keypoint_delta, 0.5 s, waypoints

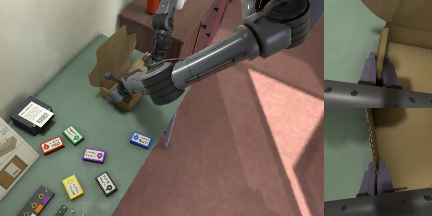R 52 1011 845, -19 88 -44, -86 7 51, 7. L -120 1012 745, -49 84 25, 51 4 86, 13. Base. Camera 1830, 9 82 57, 99 -11 0

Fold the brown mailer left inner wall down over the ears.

R501502501521495486481500508 L500500502492500485506501507 B500500500
